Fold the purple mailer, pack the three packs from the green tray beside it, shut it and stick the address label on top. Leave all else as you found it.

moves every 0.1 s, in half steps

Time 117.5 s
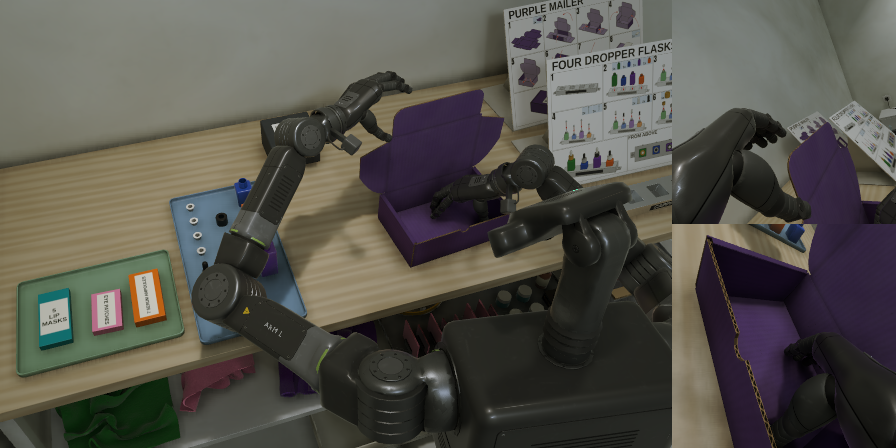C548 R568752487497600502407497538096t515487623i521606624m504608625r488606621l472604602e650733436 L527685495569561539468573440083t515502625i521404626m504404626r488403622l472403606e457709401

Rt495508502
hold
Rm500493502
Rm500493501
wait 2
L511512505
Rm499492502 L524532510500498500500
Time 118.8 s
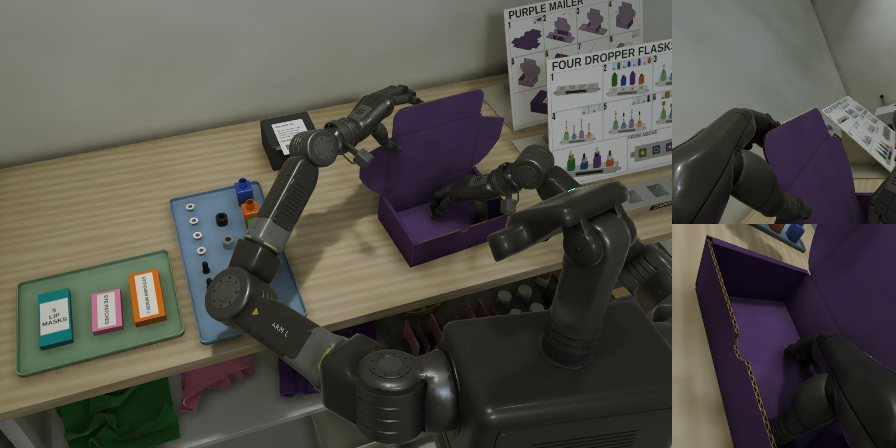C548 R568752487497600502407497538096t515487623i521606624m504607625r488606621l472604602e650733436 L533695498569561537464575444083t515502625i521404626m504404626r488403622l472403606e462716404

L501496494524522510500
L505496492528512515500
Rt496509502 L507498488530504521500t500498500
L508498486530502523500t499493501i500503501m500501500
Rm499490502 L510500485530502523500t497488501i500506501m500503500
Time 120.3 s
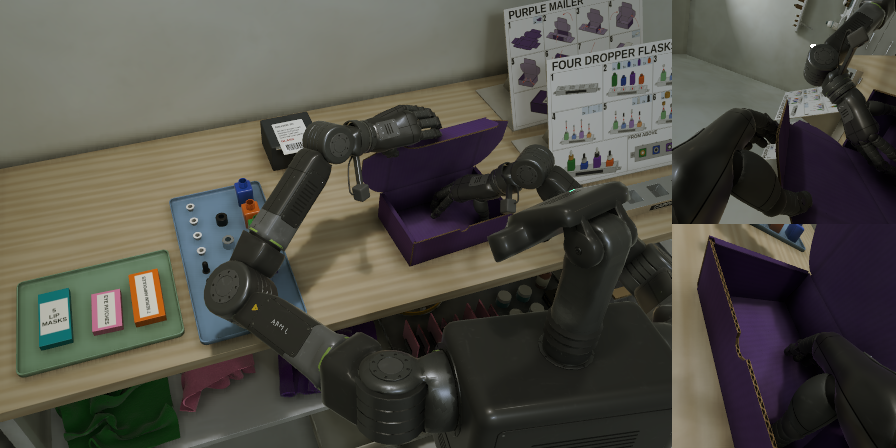C548 R568752487497600502408497538096t515488623i521606624m503607625r488606621l472604602e650733436 L536699490536570562413549495076t520495625i519402625m504405625r488403622l472403606e460712404

L499528494513474529500
L498522496514474527500i502504501
Rm502488502 L499522494514472527500t500502499m500499500
L497522493513470525500i502506501
Rt497509502 L497524493511470524500t500502500i503508502
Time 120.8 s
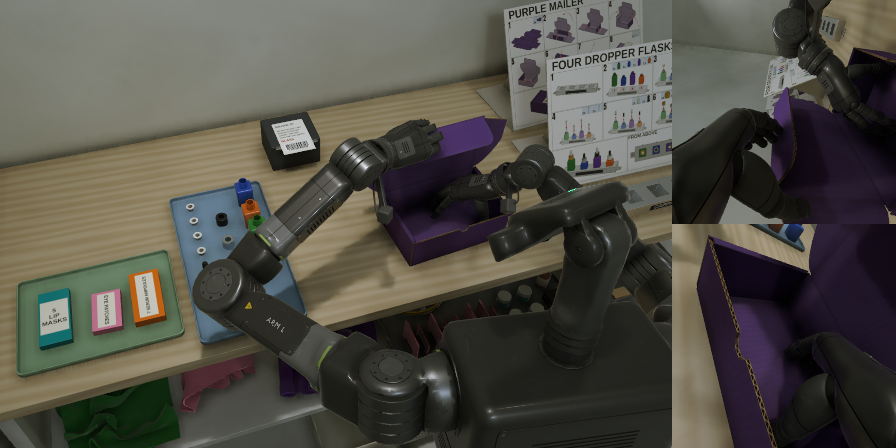C548 R568752487497600502408497538096t515488623i521606624m504607625r488606621l472604602e650733436 L535704488504565576407530480084t515501624i519399624m504405625r488403622l472403606e457708401

L499526494511468524500i503509502
L499526502514470523500i503509502
L497528508516474524500i502508502
L497522508513482517500i501507502
Rt497509502 L500512504505490510500i501506501
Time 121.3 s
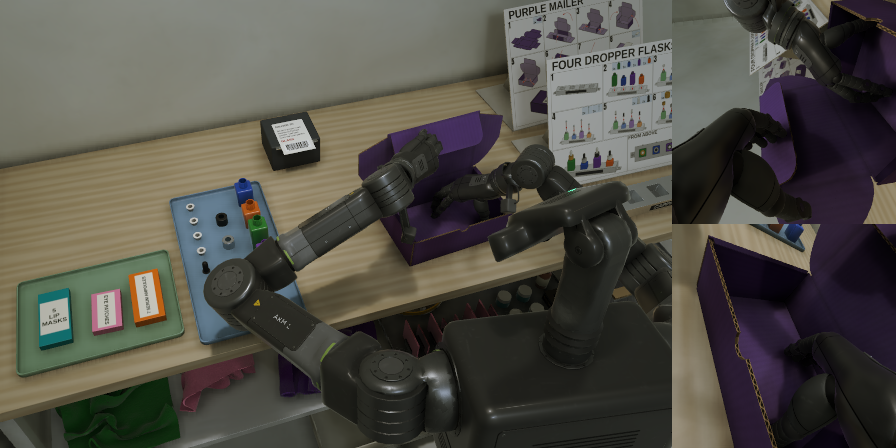C548 R568752487497600502408497538096t515488623i521606624m505606625r488606621l472604602e650733436 L533709488473552581410516460083t515503625i522405626m504404625r488403622l472403606e460712404

Rt497510502
L499502502i501503500
Rm500489502 L499502502500500500500i500502500
Li500501500
Rm500490502 L499502502i500501500
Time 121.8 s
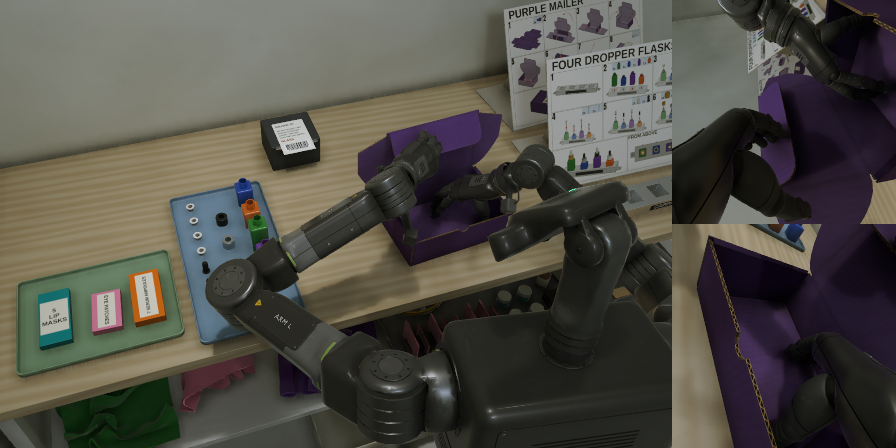C548 R568752487497600502408497538096t515488623i521606624m504606625r488606621l472604602e650733436 L533710488472551582410515460082t515503625i522407626m504404625r488403622l472403606e461712405

Rt496509502 Li500501500
Rt496508501 Li500499500
Rt496507501
Rt496506501
Rt497505501 Li500499500
Rt497505500
Rt499506502i500495501m500492500r500495500l500497502 L503494483500496500500i500498500l500499500
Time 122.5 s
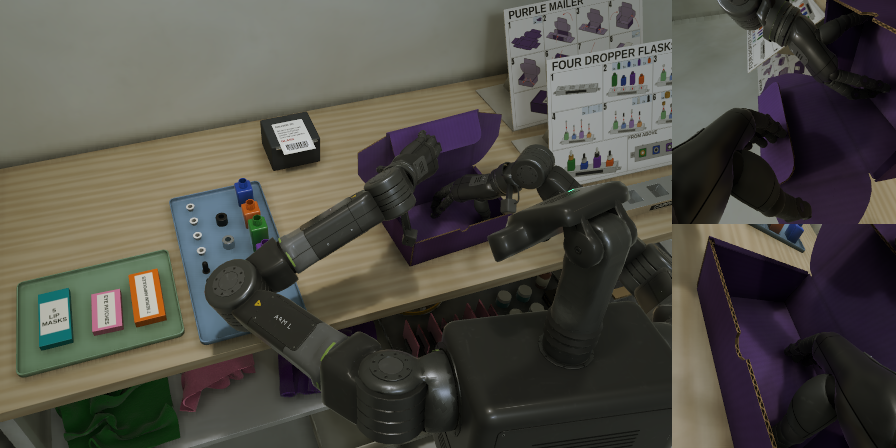C548 R568752487497600502408496538096t515487622i521606624m504606625r488606621l472604602e650733436 L533710488472551581410515459083t515503625i521405626m504404625r488403622l472403606e461712404

Rt500512503i500497501m500498500 L505482442501492498500e491492492
Rt500520505i500494502m500496501 L499474410503482492500e487494487
Rt500523504i500495501m500495501 L480470403505468484500i501500500e489502488
R505512496t500521504i500496501 L454478422506458475500e489510484
R503496495t500524503i500494501m500492501 L422490459507454474500
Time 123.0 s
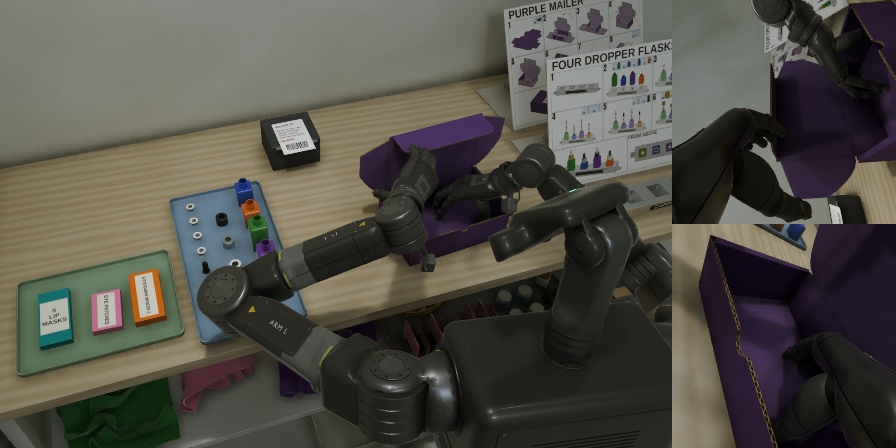C548 R569752487499600501407498538092t515495625i521598627m504604625r488601621l472601604e650732437 L527704468460552575425528441084t515503625i522403626m504404625r488403622l472404607e458713401

R500478496t500521503i500496501 L399498489507452474500
R499462494t500511502i500499501m500498501 L387500500506450475500i499501500
R500450493t500483497i500507498m500501499 L389502497506450475500
R504450490500500500500t500481497i500506498m500502499 L391502489508452476500e471504452
R504450493 L392506480509452475500e472500447
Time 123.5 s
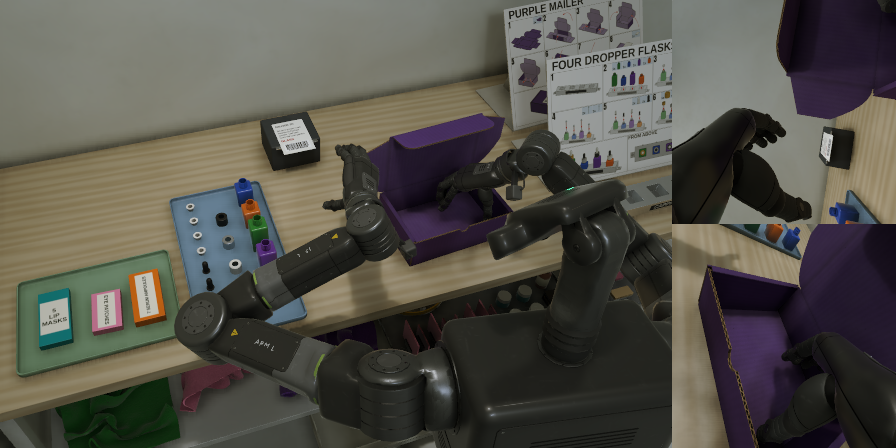C548 R569742486499600501407499538089t515495625i521597627m504601625r488601621l472601604e650729439 L498706466444560558464545418084t515503625i521404626m504404625r488403622l472404607e450715389

R503452495 L395506472509454475500
R503452495 L398508467508454476500
R506454494 L396510463508452476500
R512456496 L397510462506452475500
R520458498 L398508460506452475500e480484450
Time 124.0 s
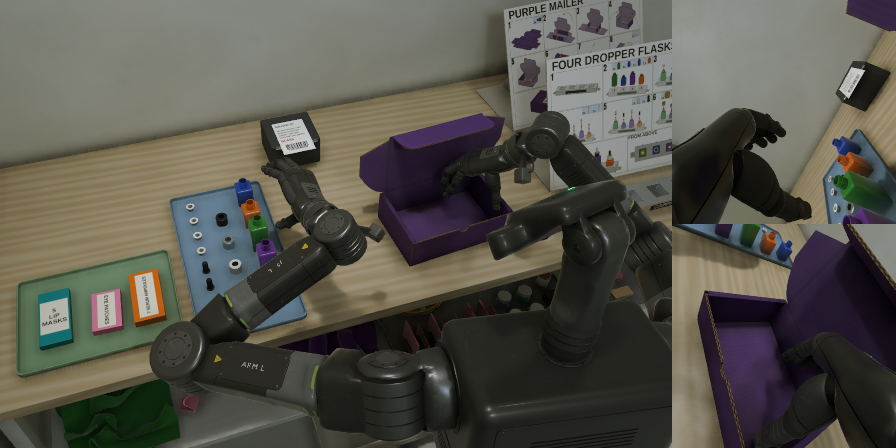C548 R571730485499600501407499538092t515493624i521597627m504601625r488601621l472601604e650723441 L470709457439570537511554416084t515503625i521404626m504404625r488403622l472404607e444715375

R528460501502498501500 L399508461506452475500e480480452
R534466502503494502500 L398508463508452476500
R539472505505492503500 L397508462508454476500
R542478508505490503500 L395508461506454475500
R545482507507490504500 L395508461507452474500
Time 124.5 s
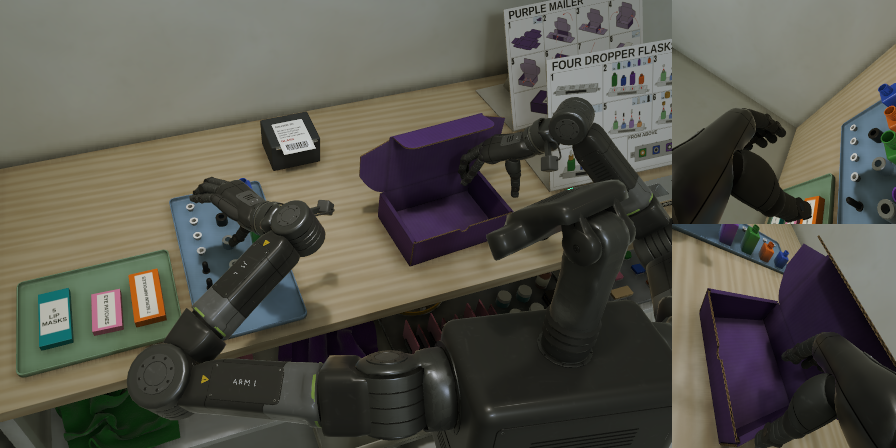C548 R578723487497600504406496533092t515492624i521597627m504601625r488601621l472601604e655720441 L446712448444580519550552431084t515503625i521404626m504404625r488403622l472404607e439709362

R545484507507492504500 L395508461509452475500
R545486507507492504500 L398508460508454476500
R547486508505490503500 L396508459506454475500
R547486508505490503500 L395508461506454475500e497480479
R547486508505492503500 L395508461508454476500e497480486
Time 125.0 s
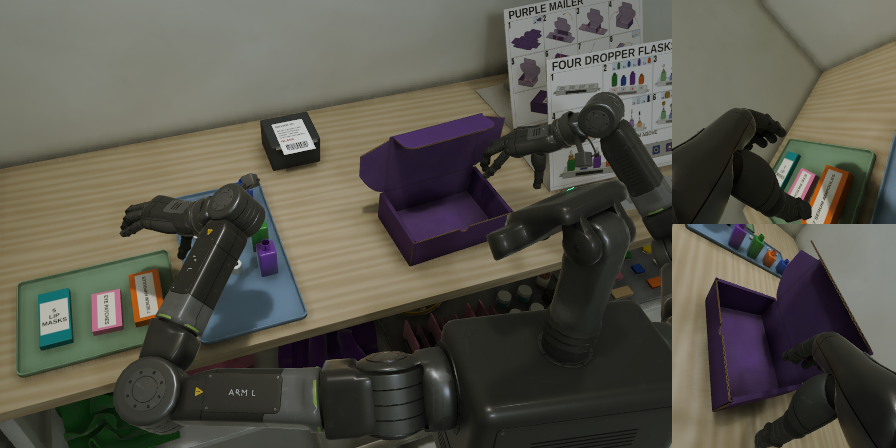C548 R591719489492599510403490524092t515492624i521597627m504601625r488601621l472601604e662719438 L416715436461592503586538467084t515503625i521404626m504404625r488403622l472404607e438704353

R545486507507492504500 L394508458508454476500
R547486508507490504500 L394508458508452476500
R545484507508490503500 L395504461508454476500
R547486508506492501500 L395508461508454476500
R545486507505492503500 L394508458508454476500
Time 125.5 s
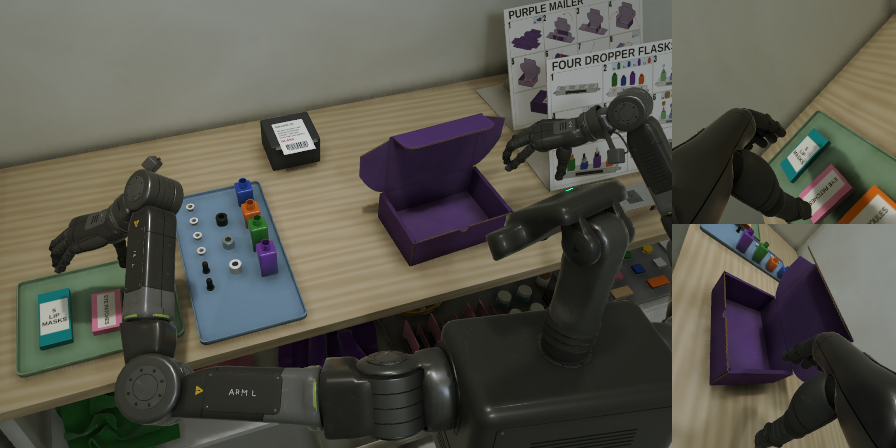C548 R602716492489598515402486515092t515492624i521597627m504601625r488601621l472601604e668718436 L389718425483599498598517508084t515503625i521404626m504404625r488403622l472404607e438703355

R547486508507492504500 L394508458508454476500
R545486507507490504500 L402520460505460480500
R547486508505490503500 L413542465503474488500
R539486505505492503500 L438568475500488496500
L466592486
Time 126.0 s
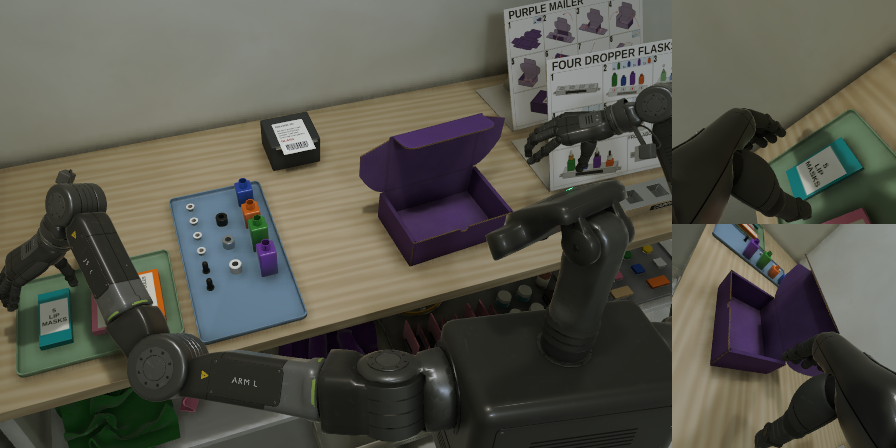C548 R612713494484597519402482507092t515492624i521597627m504601625r488601621l472601604e672717434 L368730417498600499594502533084t515503625i521404626m504404625r488403622l472404607e439705366

L492584495
R501500498 L499546497
hold
hold
hold
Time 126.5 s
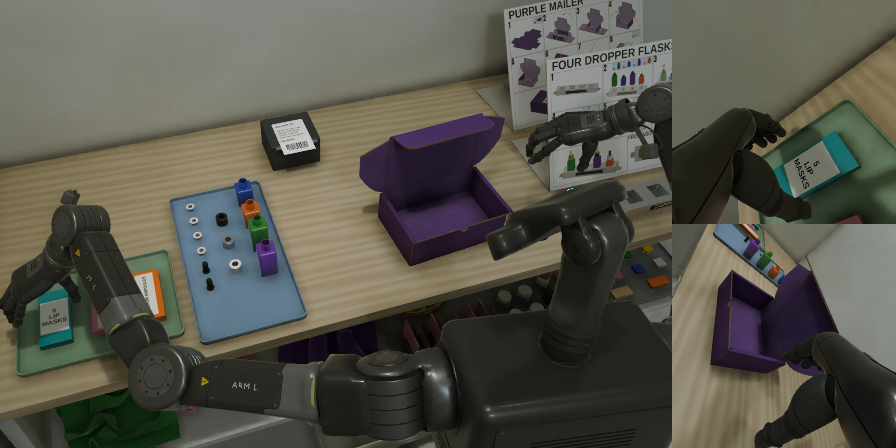C548 R612713494484597519402483507092t515492624i521597627m504601625r488601621l472601604e673717433 L367739417497600499594503533084t515503625i521404626m504404625r488403622l472404607e439709364

hold
L503498499
hold
R503496499 L504496498
hold
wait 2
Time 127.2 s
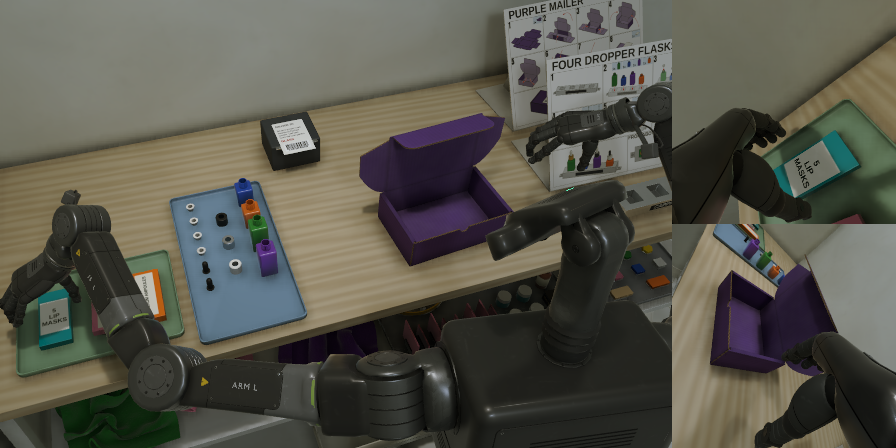C548 R612713494484597519402483507092t515492624i521597627m504601625r488601621l472601604e673717434 L367739417497600499594503533084t515503625i521404626m504404625r488403622l472404607e439709363

L499526497t500496500i500504500m500505500r500505500l500505502e500502496
L498552496
L499562494i500504500m500505500r500505500l500505502
L502550497t500497500i500504500m500505500r500505500l500505501
L503526499t500496500i500504500m500505500r500505500l500504500
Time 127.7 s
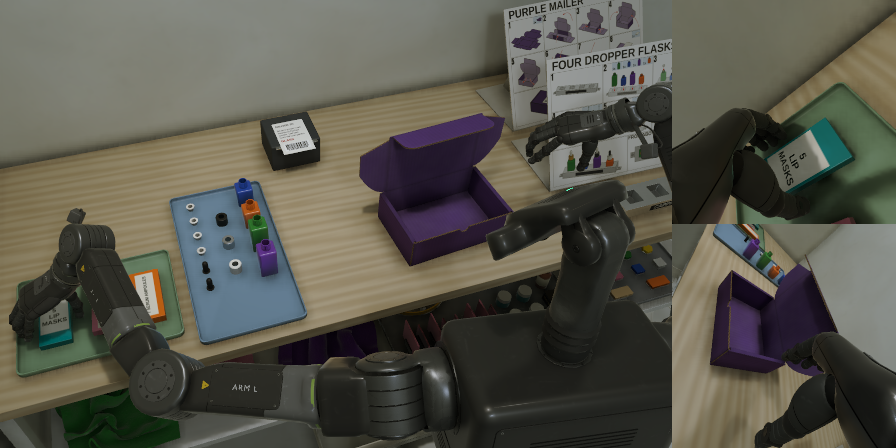C548 R612713494484597519402483507092t515492624i521597627m504601625r488601621l472601604e673717433 L367751416497600499594503533073t515498625i521410626m504411625r488411622l473412610e440711362

Li500504500m500505500r500505500l500504500
Lt500496500i500504500m500505500r500505500l500504500
Lt500496500i500504500m500505500r499505500l500505500
Lt500496500i500504500m500505500r499505500l500505500
Lt500496500i500504500m500505500r500505500l500504500
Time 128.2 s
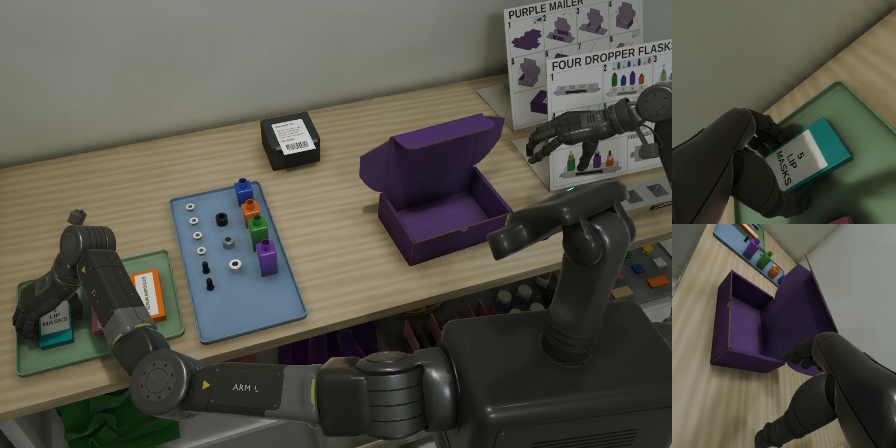C548 R612713494484597519402483507092t515492624i521597627m504601625r488601621l472601604e673717433 L367751416497600499594503533064t515495625i521415626m504418625r487418622l473419609e440712362

Lt500496500i500504500m500505500r500505500l500504500
Lt500495500i500505500m500505500r500505500l500504500
Lt500495500i500505500m500505500r500505500l500504500
Lt500499500i500505500m500500501r500505500l500504500
Li501505500m500499500r501500500l500504500
Li501505500r500499500l500504500
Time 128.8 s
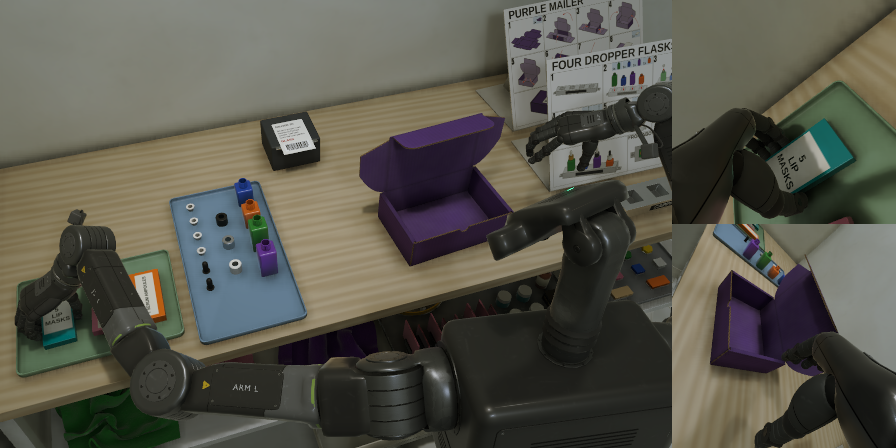C548 R612713494484597519402483507092t515492624i521597627m504601625r488601621l472601604e673717433 L367751416497600499594503533056t515494624i521423626m504423626r487424622l473426609e440712362

Lt500491500i500503499m500503499r500501500l499500500
L503492499t501475498i499510498m500507499r500503499l500499500
L503478499t503461493i499517496m500511498r500505499
L501462498t503459491i499520495m500511497r500505499
L502440497t503459490i500523495m501513497l500501500
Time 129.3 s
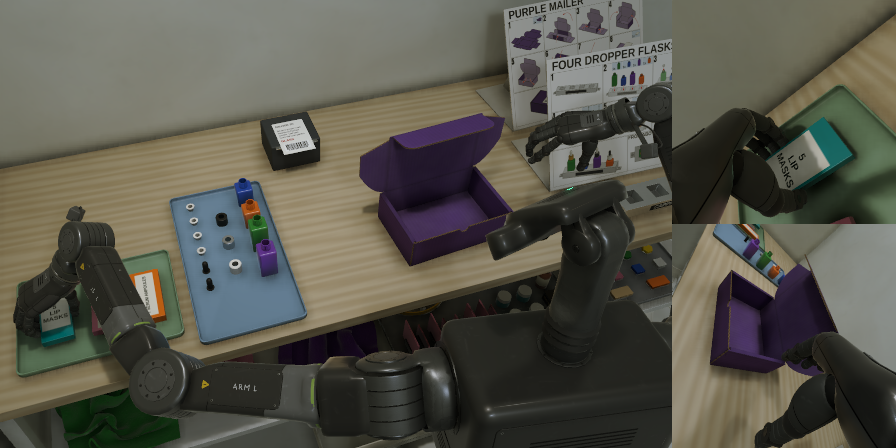C548 R612713494484597519402483507092t515492624i521597627m504601625r488601621l472601604e673717433 L367748416497600499594503533051t516490625i520423625m504424625r487424621l473427609e440711362

L504432498t502460490m501514497r501505499l500502500
L503448499
hold
hold
hold
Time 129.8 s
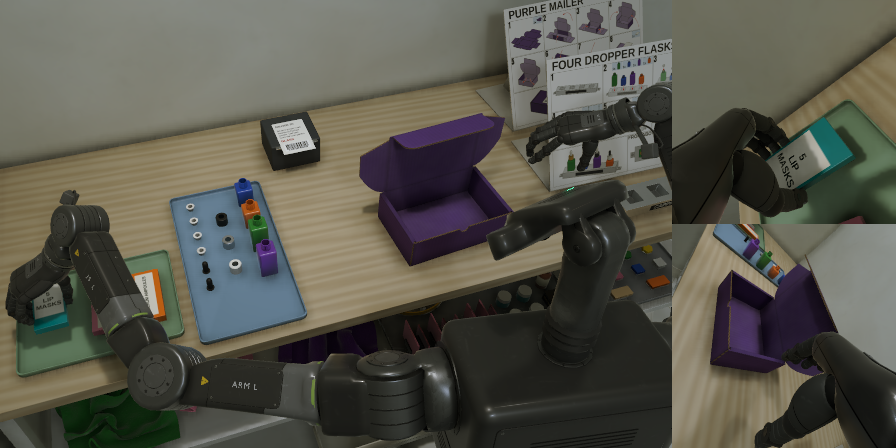C548 R612713494484597519402483507092t515492624i521597627m504601625r488601621l472601604e673717433 L367739416497600499594503533051t516490625i521424626m504424626r488424621l473429609e439708363

hold
L504450498500512500500
L510408499500524500500
L532396506502528501500
L563420516500530500500
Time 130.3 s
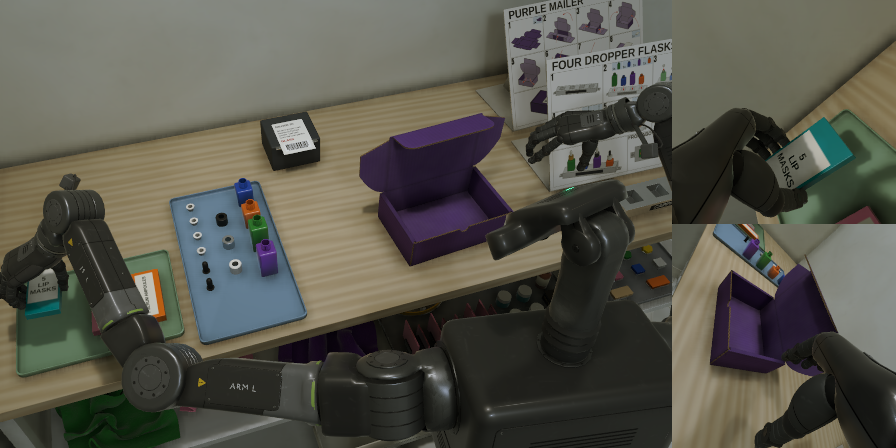C548 R612713494484597519402483507092t515492624i521597627m504601625r488601621l472601604e673717433 L369725417497600499598503520051t516490625i521424626m504424626r488424621l473429609e438704361

L588456524500530500500t500460490e493484458
L602486528500530500500
L610502531500530500500
L613504530501530498500
L615504531499530497500
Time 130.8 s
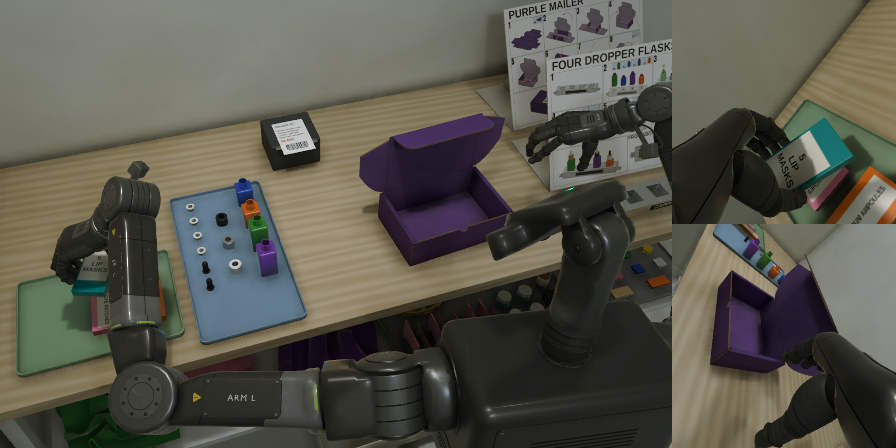C548 R612713494484597519402483507092t515492624i521597627m504601625r488601621l472601604e673717433 L394720425496600500600504493051t515490625i521424626m504424626r488424621l473429609e437700350

L613504530499530497500
L613504530501530498500
L612504532501530498500
L614504533501530498500
L614502533499530497500e503528533
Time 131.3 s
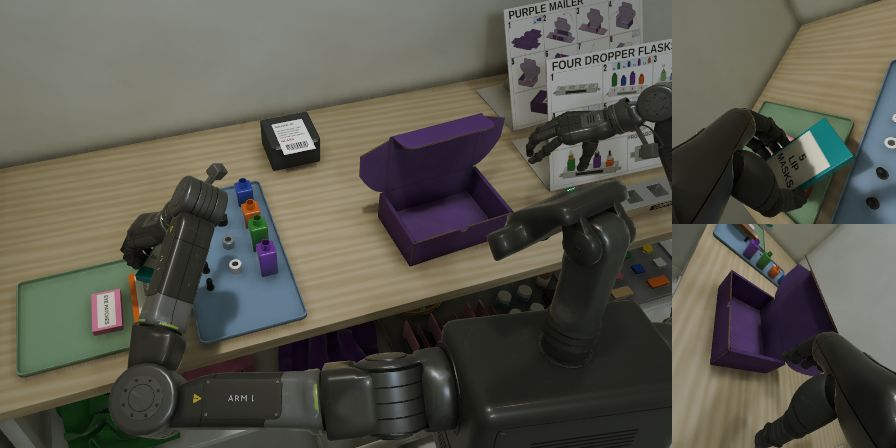C548 R612713494484597519402483507092t515492624i521597627m504601625r488601621l472601604e672717433 L423722433496600501594504467051t515490625i521424626m504424626r488424621l473429609e437702351

L613502530499530497500
L612502532501530498500
L612504532500530500500e510530556
L610502531500530500500e511518558
L610502531500530500500e510504556
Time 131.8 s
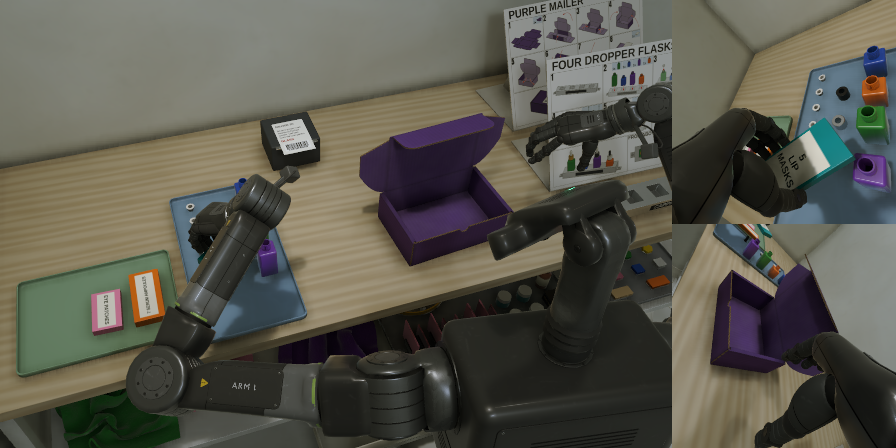C548 R612713494484597519402483507092t515492624i521597627m504601625r488601621l472601604e672717433 L451723441496600502583504444051t515490625i521424626m504424626r488424621l473429609e439709363

L613502530501530498500e511492558
L611500529501530498500e512486560
L610502531499530497500e516488564
L610502531499530497500e522482568
L609502530500530500500e523482569
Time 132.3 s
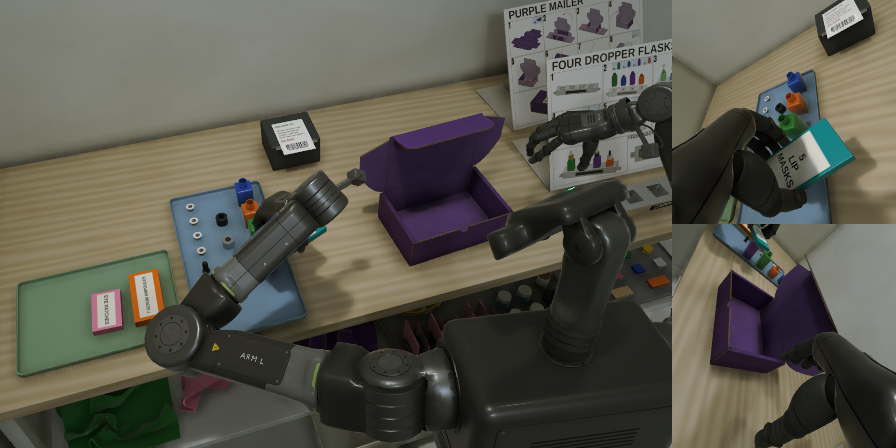C548 R612713494484597519402483507092t515492624i521597627m504601625r488601621l472601604e673716433 L477724449497600502567503426051t515490625i521424626m504424626r488424621l473429609e443706379

L610502531500530500500e528480572
L610502531501530498500e536486574
L610502531501530498500e538482571
L610504531501528498500e546486573
L607500536501518498500e557480578
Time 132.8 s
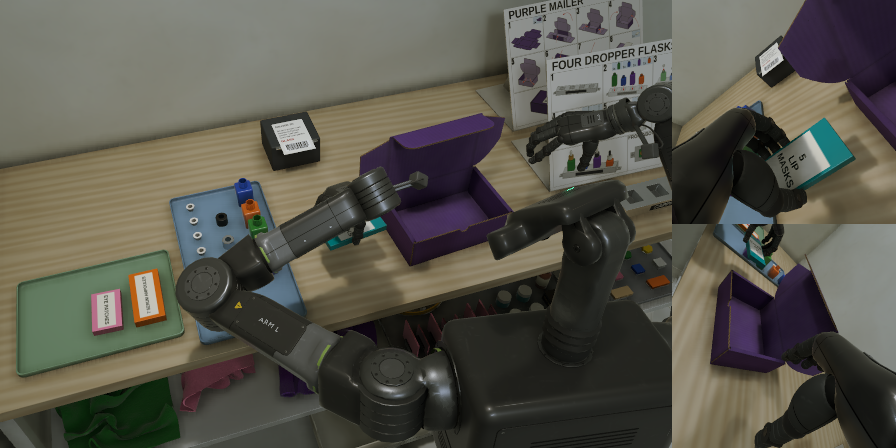C548 R612713494484597519402483507092t515492624i521597627m504601625r488601621l472601604e673717434 L508725458498600503543503410051t515490625i521424626m504424626r488424621l473429609e453701398

L606500538e565466581
L605498544e575456580
L602498547500500500500e583466575
L601496549e590464568
L600498548e592470560
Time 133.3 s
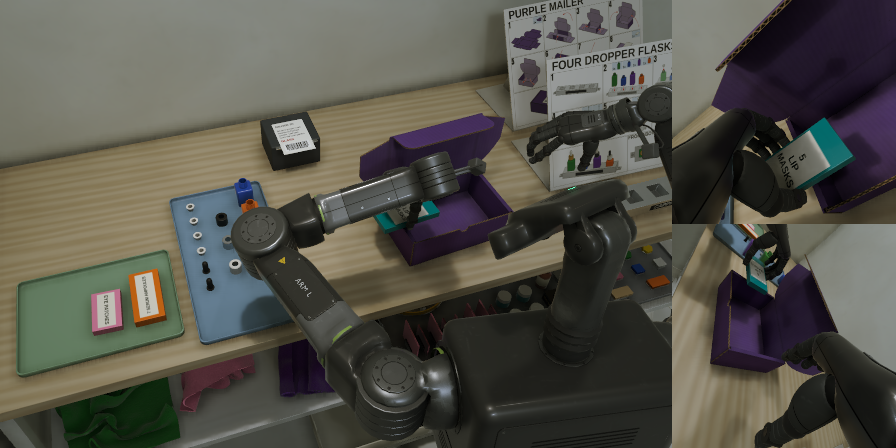C548 R613713494484597519402483507092t515492624i521597627m504601625r488601621l472601604e673717433 L535726470498600502540503408051t515490625i521424626m504424626r488424621l473429609e473692418

L600498548e594482554
L595508548e594498546
L576538545e576516533
L547570538m500514495r500505500
L515596528
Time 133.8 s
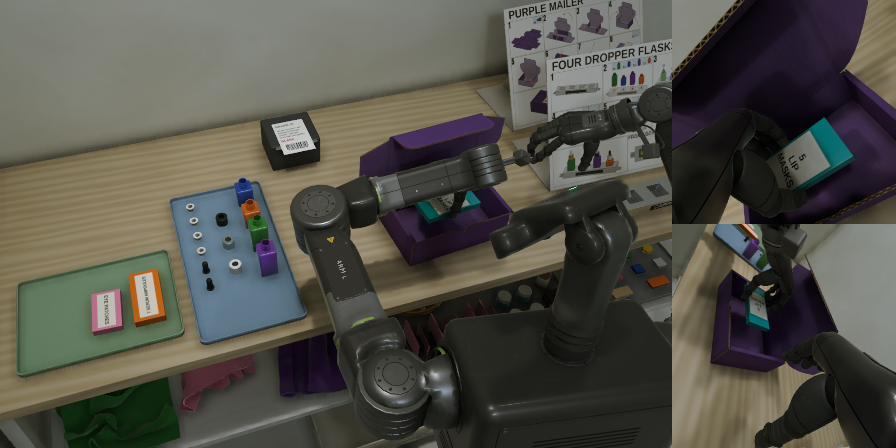C548 R613713494484597519402482507092t515492624i521597627m504601625r488601621l472601604e673717433 L556733482498600502540503408051t515490625i521424626m504424626r488424621l473429609e493693428

L497600520
L489580510
L494550501
L497522498e499508497
hold
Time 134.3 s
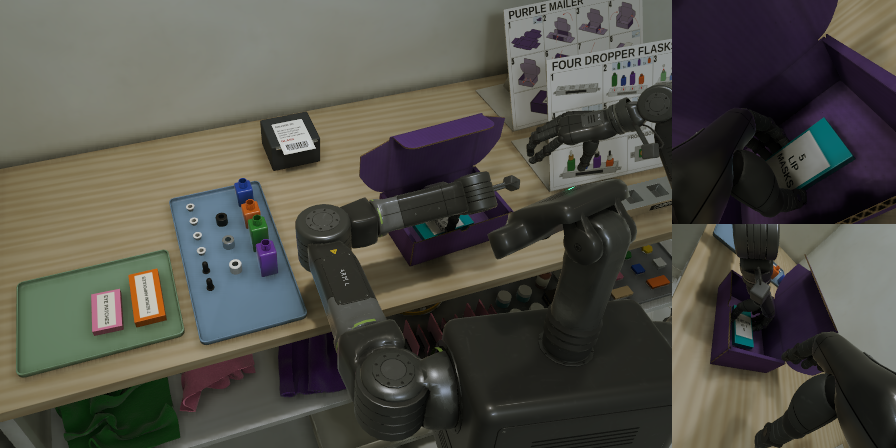C548 R613713494484597519402482507092t515492624i521597627m504601625r488601621l472601604e673717433 L556751485498600503540503408051t515490625i521424626m504424625r488424622l473429609e494703428

hold
hold
hold
hold
hold
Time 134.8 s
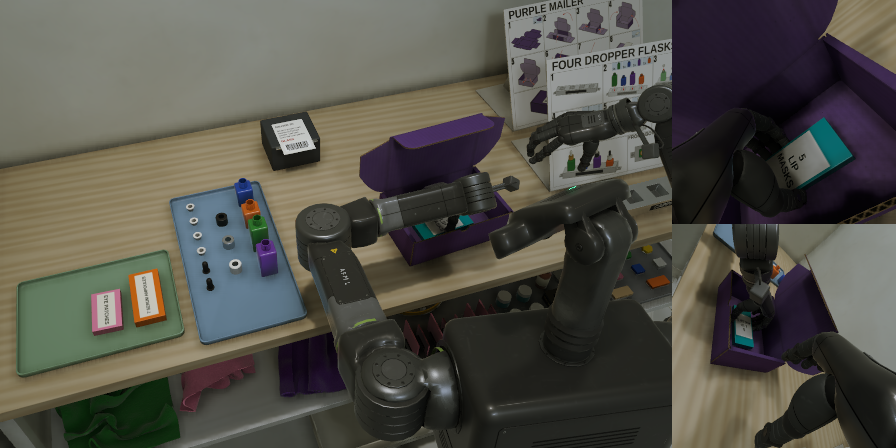C548 R613713494484597519402482507092t515492624i521597627m504601625r488601621l472601604e673717433 L556751485498600503540503408051t515490625i521424626m504424625r488424622l473429609e494702428

L495496497
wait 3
L499498497t500468494i499518496m501511497
Lt500487499i499507499m500504499r500502500
Lt500501500i500499500m500499500r500499500
Lt500501500l500498500
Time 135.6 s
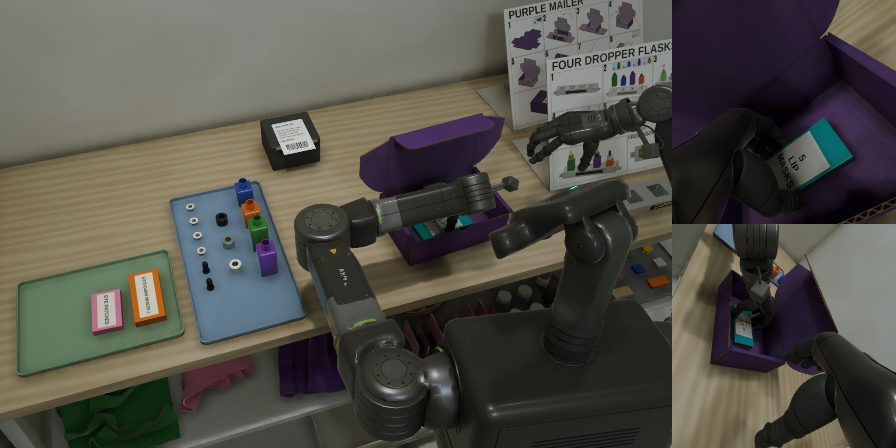C548 R613713494484597519402482507092t515492624i521597627m504601625r488601621l472601604e673716433 L555751485498600503540503408053t515492625i521423626m504424625r488424622l473429609e493702427

Lt500501500i501498500m500498500r500498500l500497500
Lt500501500i500498500m500498500r500497500l500496500
Lt500503500i500495500m500495500r500494500l500494500
Lt500505499i500490500m500490500r500489500l500484500
Lt500508500i500486500m500486500r500485500l500483499
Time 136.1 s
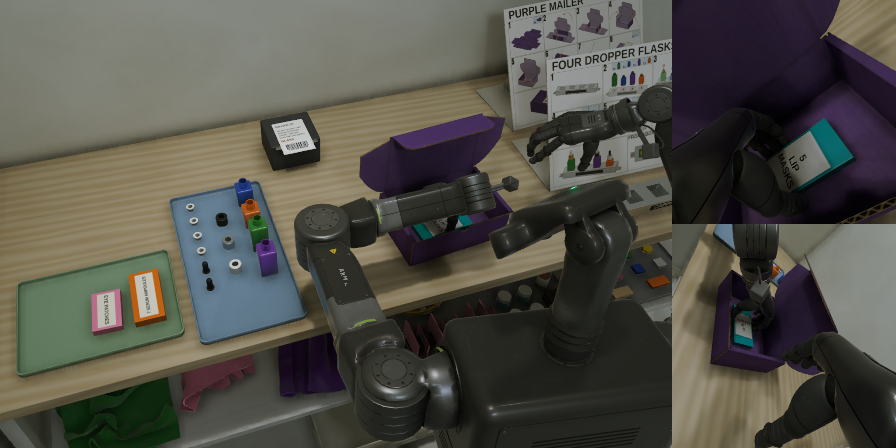C548 R613713494484597519402482507092t515492624i521597627m504601625r488601621l472601604e673716433 L555751485498600503540503408064t515496625i521417626m504417626r488417622l473419610e493702427

Lt500508500i500487500m500487500r500487499l500486497
Lt500505500l500492497
Lt500501500
Lr500499500
hold
L499494497
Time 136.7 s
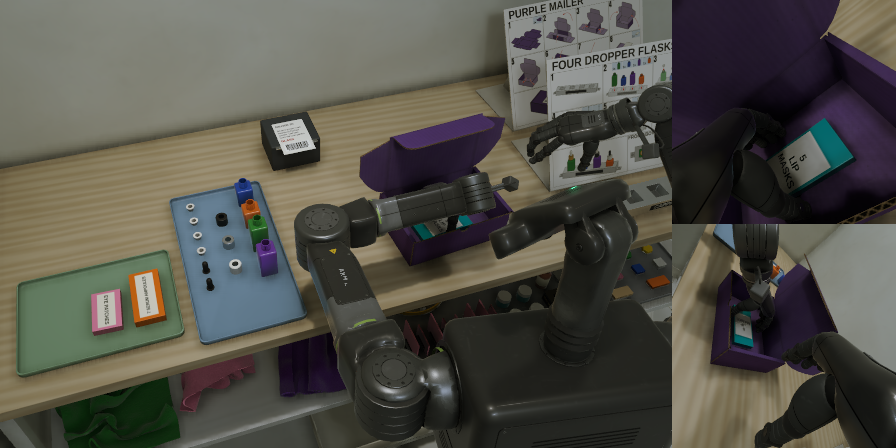C548 R613713494484597519402482507092t515492624i521597627m504601625r488601621l472601604e673716433 L555751485498600503540503408083t515503625i521404626m504405626r487404621l472403606e493702427

L499476497
L498450496
L498418492
L495398485e496446502
L471406470
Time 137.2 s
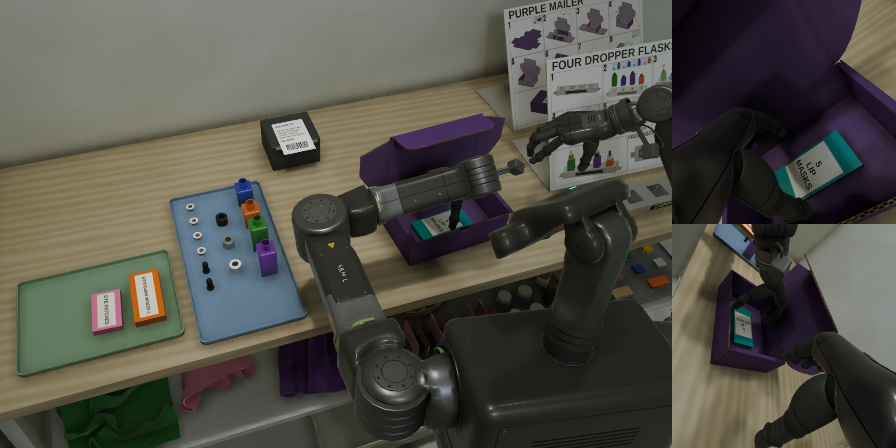C548 R613713494484597519402482507092t515492624i521597627m504601625r488601621l472601604e673717433 L555739484499600503540503408083t515503625i521404626m504405626r487404621l472403606e493695428

L440430456
L412460445
L399484442500498500500
L395498442500492500500e406502444
L397500443500486500500e417500441
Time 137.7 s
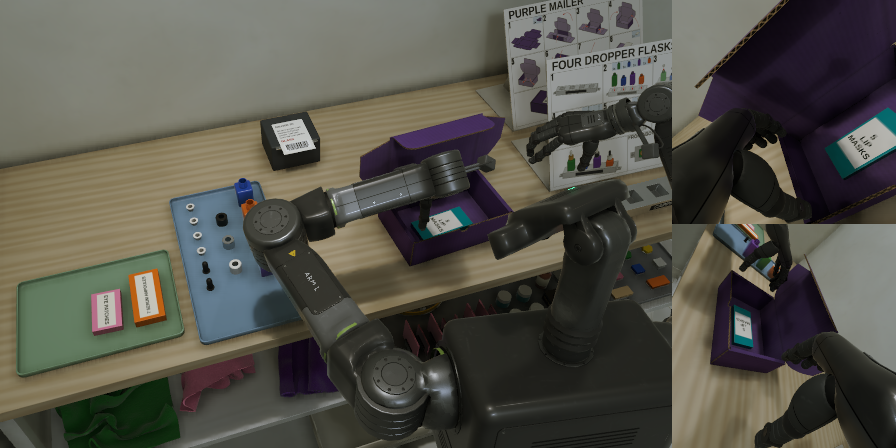C548 R612713494484597519402482507092t515492624i521597627m504601625r488601621l472601604e673717433 L535727471499600504542504409083t515503625i521404626m504405625r487404621l472403606e473692418

L397498443497478501500e423488438
L394498443497472501500e431476433
L391496448499468502500e435482431
L391496456500468500500e440496430
L389496462498468499500
